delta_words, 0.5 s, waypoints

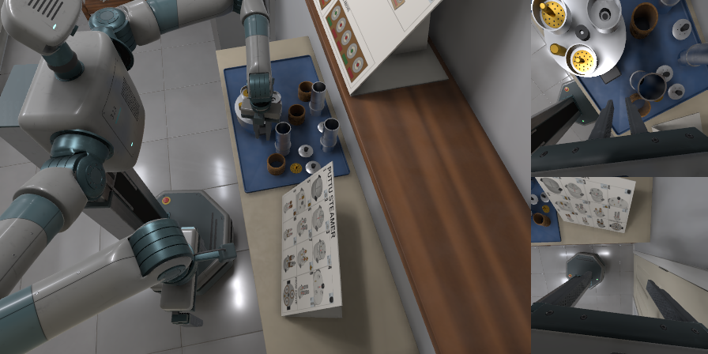R -162 735 140, 0 100 0, 1 0 -100, 128. L -47 1069 736, -1 100 0, 98 1 -21, 28. Base. Camera 1209, -3 88 47, 100 4 0

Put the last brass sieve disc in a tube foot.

R right 0 L right 118 down 57 near 66 cw 6 B500500500
